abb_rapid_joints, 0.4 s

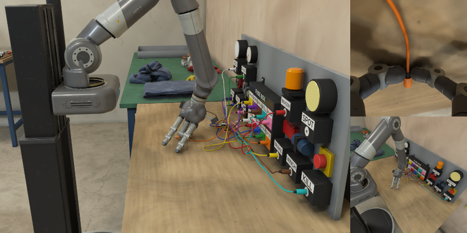R joints -9 44 3 119 6 39 107, 417 123 6, -30 13 -94, -51 -86 4, 6, tips 0 -17 158, 30 125 157, 0 13 161, -30 124 158. Torso joints 798. Base. Camera 290 -1255 573, 6 95 -32, 100 -7 -1
MoveAbsJ [-8.7,44.4,2.6,119.0,6.1,39.1,107.1], vmax, fine, tool0;
g_MoveTo 6.0;
Set_thumb [0.0,-16.7,157.8];
Set_index [30.3,125.0,156.7];
Set_middle [0.0,12.7,160.9];
Set_ring [-30.3,123.8,157.8];
Set_torso [797.5];
Set_base [0.0,0.0,0.0];

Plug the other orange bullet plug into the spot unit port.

MoveAbsJ [-8.8,43.0,2.2,119.5,5.5,40.5,106.8], vmax, fine, tool0;
g_MoveTo 0.0;
Set_thumb [0.0,-6.9,152.3];
Set_index [30.3,115.5,164.2];
Set_middle [0.0,-4.0,151.3];
Set_ring [-30.3,112.6,166.8];
Set_base [-0.1,0.0,0.0];
